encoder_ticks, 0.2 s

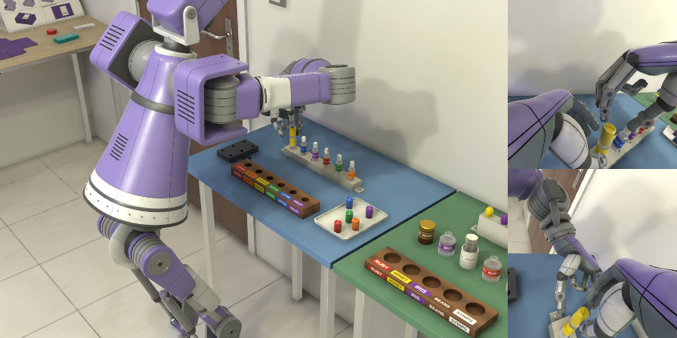R joints 105 19 -105 94 55 -46 51, 510 75 938, 1 0 -100, 75 66 0, 29, tips 15 25 125, 24 69 126, 7 69 125, -10 40 66. L joints 63 42 -62 70 132 -44 -20, 516 98 888, -32 -79 -53, -93 38 0, 34, tips 15 -22 125, 24 -71 125, 6 -71 125, -10 -41 66. Torso joints 479. Base. Camera -742 -1316 1868, 53 68 -51, 78 -63 -3
3246,2262,851,3122,2670,1522,2630,29,15,25,125,24,69,126,7,69,125,-10,40,66,2764,2530,1339,2844,3555,1544,1820,34,15,-22,125,24,-71,125,6,-71,125,-10,-41,66,479,0,0,2048

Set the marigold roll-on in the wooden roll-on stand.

3243,2259,833,3107,2681,1556,2603,29,15,25,125,23,69,126,7,69,125,-10,40,66,2764,2529,1339,2843,3556,1544,1819,34,15,-21,125,23,-71,125,6,-71,125,-10,-40,66,479,0,0,2048
